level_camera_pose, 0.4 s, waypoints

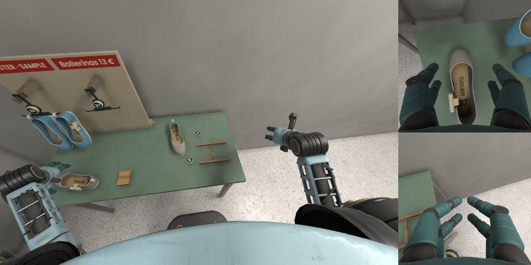R 340 485 349, 13 70 70, 98 0 -18, 8, tips 19 -12 131, 19 12 131, -19 13 131, -19 -12 131. L -624 582 179, -46 84 28, 18 -22 96, 96, tips 19 58 133, 19 -55 134, -19 -55 134, -19 55 134. Base. Camera 687, 0 81 59, 100 0 0
R585621337513570570598500482008t500500500i500500500m500500500r500500500 L344646295454584528518478596096t500500500i500500500m500500500r500500500 B500500500

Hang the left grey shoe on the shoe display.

Rr500499500 L342651297472595511510492599079t500489500i500515500m500515500r500485500
